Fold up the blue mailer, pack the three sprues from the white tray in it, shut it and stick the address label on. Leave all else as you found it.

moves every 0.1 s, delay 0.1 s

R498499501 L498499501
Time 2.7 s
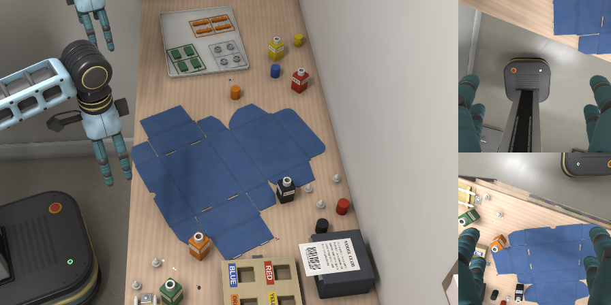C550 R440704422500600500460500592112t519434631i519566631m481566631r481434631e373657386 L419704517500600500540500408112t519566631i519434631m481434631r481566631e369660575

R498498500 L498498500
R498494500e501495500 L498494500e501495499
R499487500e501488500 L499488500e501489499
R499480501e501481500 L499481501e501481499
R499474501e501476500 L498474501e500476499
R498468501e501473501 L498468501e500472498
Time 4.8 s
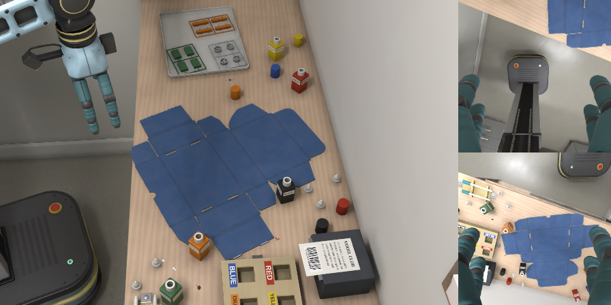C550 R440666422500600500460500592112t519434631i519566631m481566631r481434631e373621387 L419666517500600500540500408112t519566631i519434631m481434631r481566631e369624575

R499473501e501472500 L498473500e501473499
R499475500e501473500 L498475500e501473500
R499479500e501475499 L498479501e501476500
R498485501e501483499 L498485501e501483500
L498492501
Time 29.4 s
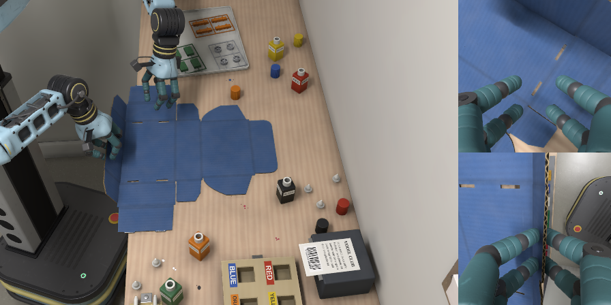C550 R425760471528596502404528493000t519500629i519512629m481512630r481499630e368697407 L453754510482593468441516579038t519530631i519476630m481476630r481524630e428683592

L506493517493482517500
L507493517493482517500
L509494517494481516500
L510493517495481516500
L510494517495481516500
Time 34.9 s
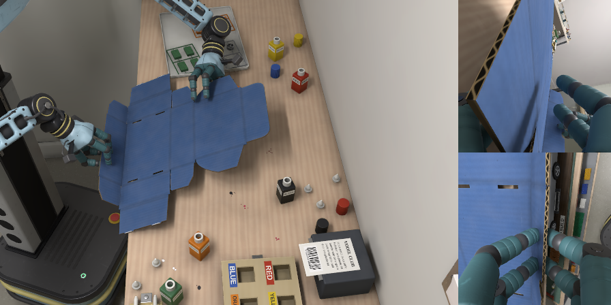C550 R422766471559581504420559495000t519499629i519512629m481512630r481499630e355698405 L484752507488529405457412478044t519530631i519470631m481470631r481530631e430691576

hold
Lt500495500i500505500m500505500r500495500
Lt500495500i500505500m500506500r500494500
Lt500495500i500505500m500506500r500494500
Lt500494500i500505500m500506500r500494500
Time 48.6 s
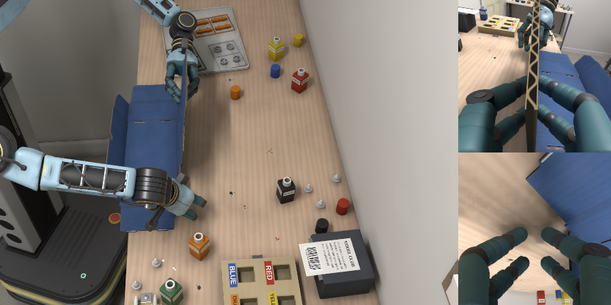C550 R476765435529586542421497561013t519485631i519515631m481515631r481486631e388690412 L468747507501527404401486495000t518506631i519494630m481493631r481506631e409694593

R479498506
R475496501
R471495501
R468494504
R469494508m500500501
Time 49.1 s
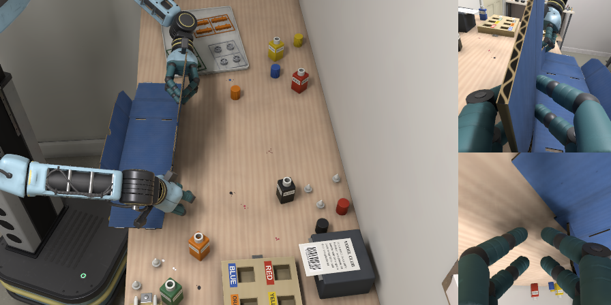C550 R468765439529583548421492561013t519485631i519515631m481514631r481486631e380692408 L468747507501527404401486495000t518506631i519494630m481493631r481505630e409694593

R477496508
R486498505m500501501
Lm500534476r500467474
hold
R499499501
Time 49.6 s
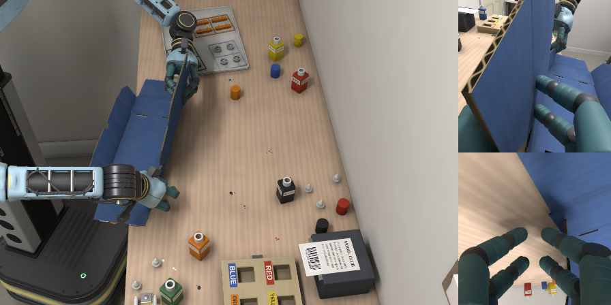C550 R460763441529582549421492561013t519485631i519515631m481513631r481486631e372693404 L468747507501528404401486495000t518506631i519493630m481492631r481505630e410694593

Rm500503500
R499499499t500495500i500505500m500509500r500494500
R501496491t500492500i500509500m500514500r500491500
R503493483i500508500m500514500
R501491481500501500500m500511500
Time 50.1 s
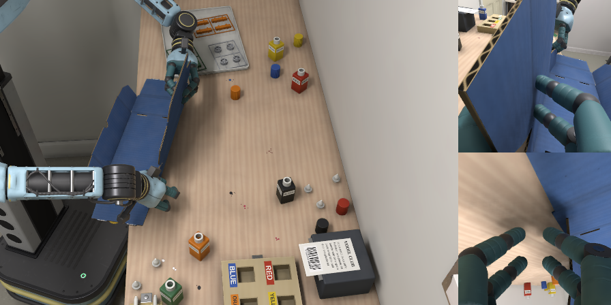C550 R460763440529582549421491561021t519481631i519518631m481519631r481482631e372693404 L468747507501528404401486495000t518506631i519493630m481492631r481505630e410694593

R496490485499502500500m500507500
R484487493498504500500
R471483502496506500500m500497500
R458478509495509500500m500496500 Lt500481491i500533474r500467475
R451475513494510500500m500495500
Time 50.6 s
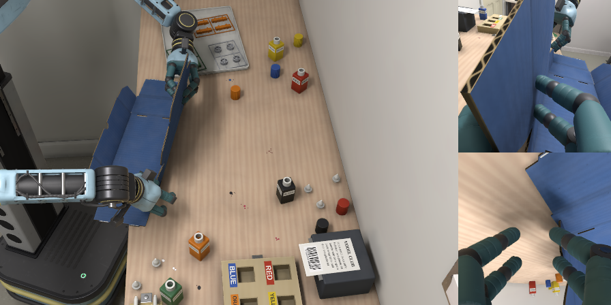C550 R457759435530583546424493564030t519477631i519523631m481529631r481477631e367691399 L468747507501528404401486495000t518506631i519493630m481493631r481505630e410694593

R447474516494510500500
R448475518493509500500
R454481524491504500500e470493493
R462487530488498499500m500499500
R470493536485491498500
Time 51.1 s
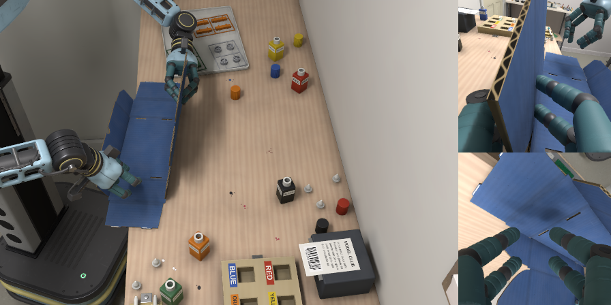C550 R438749441536588533432500574030t519477631i519523631m481524631r481477631e350686391 L468747507501527404401486495000t518506631i519494630m481493631r481505630e409694593

R474496540483486497500
R477498543482484497500
R478499544482483497500
R478500544481483497500
R478500544481483497500
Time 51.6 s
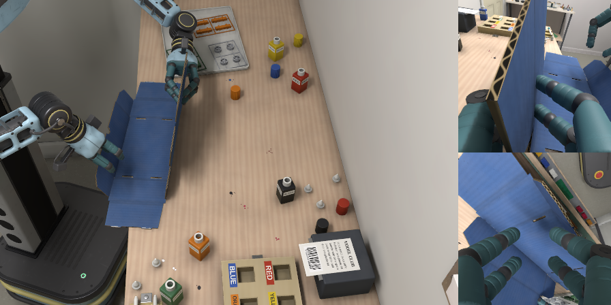C550 R428748454535592519423516561030t519477631i519523631m481523631r481477631e350691396 L468747507501527404401486495000t518506631i519493630m481493631r481505630e410694593

R478500544481483497500
R478499544481482496500
R479499543481483496500
R480500541482484497500
R485503532486487498500
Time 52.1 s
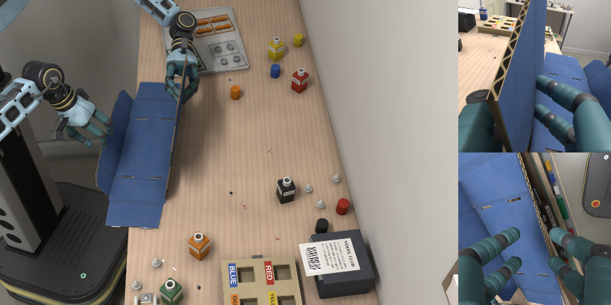C550 R418748473537593502412534532030t519477631i519523631m481523631r481477631e356700408 L468747507501527404401486495000t518506631i519493630m481493631r481505630e410694593

R491507522490491498500
R499516511 Lt500482491i500533473m500534475r500467475
R506524503
R510530499
R512531497500499500500
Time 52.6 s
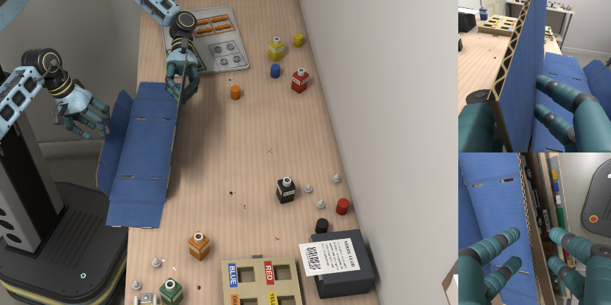C550 R416753482539592493410540516030t519477631i519523631m481523631r481477631e361704417 L468747507501527404401486495000t518506631i519494630m481493631r481505630e410694593

R508523498
hold
hold
hold
R499500499
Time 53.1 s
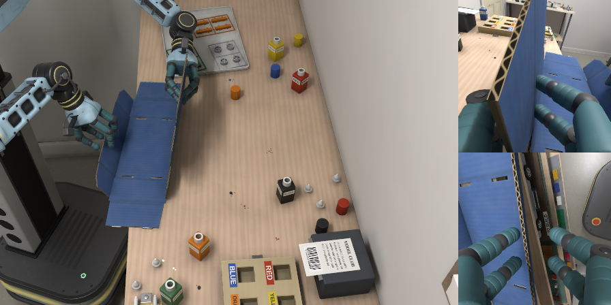C550 R419761481539592493410540515030t519477631i519523631m481523631r481477631e362704418 L468747507501527404401486495000t518506631i519494630m481493631r481505630e410694593

hold
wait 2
Rt500506500i500495500m500495500r500505500
hold
Rt500506500i500495500m500495500r500505500
Rt500506500i500495500m500495500r500505500
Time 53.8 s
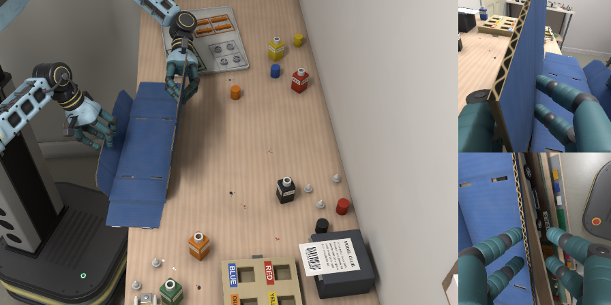C550 R419761481539592493410540515021t519482631i519520631m481519631r481481631e362704418 L468747507501527404401486495000t518506631i519494630m481493631r481505630e410694593

Rt500506500i500495500m500495500r500505500
Rt500506500i500495500m500495500r500505500
Rt500506500i500495500m500495500r500505500 Li500534472m500535474r500468476
Rt500506499i500495500m500495500r500505500
Rt500501499i500495500m500495500r500505500
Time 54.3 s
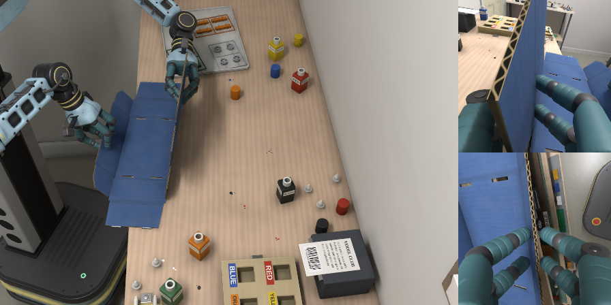C550 R419761481539592493410540515007t519490632i519513631m481513631r481487631e362704418 L468747507501527404401486495000t518506631i519494630m481493631r481505630e410694593

Ri500495500m500495500r500505500
Ri500495500m500500499r500505500
Ri500495500m500501500r500505500
Rt500509496i500488494m500487494r500512494
Rt500517492i500477486m500474486r500523486
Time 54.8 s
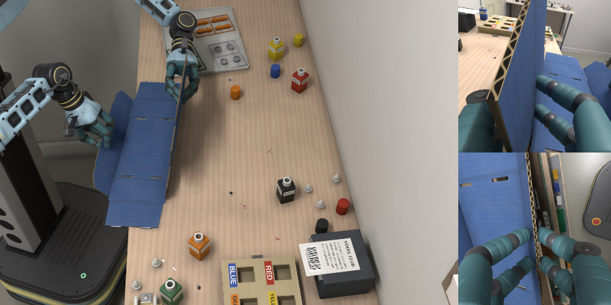C550 R419761481539592493410540515002t519490631i519507631m481511631r481493631e362704418 L468747507501527404401486495000t518506631i519494630m481493631r481505630e410694593

Rt500523487i500468476m500466477r500531476
Rt500521488m500467478r500530477
Rr500529478
R500500497500498499500r500529479
R501500492500495497500 L497500500
R502501487500493495500 L496500500
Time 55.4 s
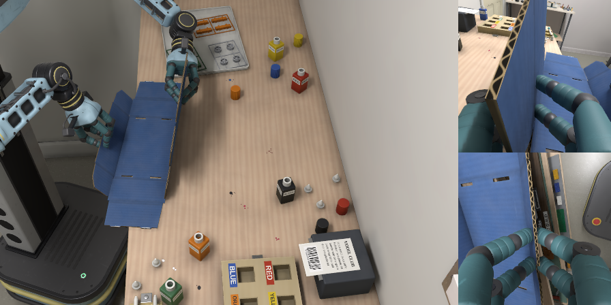C550 R419761481540592494410540514000t519493630i519505630m481508630r481495630e362704417 L468747507501527404401486495000t518506631i519494630m481493631r481505630e410694593

R502501484500491494500 L494500500500499500500
R502501483500490493500 L495499500
R502502482500490493500 L496499500
R502502482500490493500
R502502482500490493500
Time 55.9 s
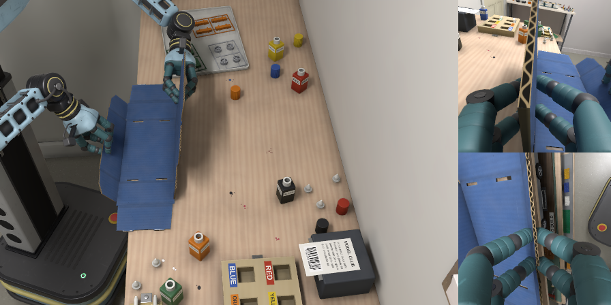C550 R421761476547588499412547504000t519493630i519505630m481508630r481495630e360700410 L467747507502527404401485494000t518506631i519494629m481494631r481506631e408694593

R501501485500492494500
hold
Lm500532476
hold
R499499499499500500500
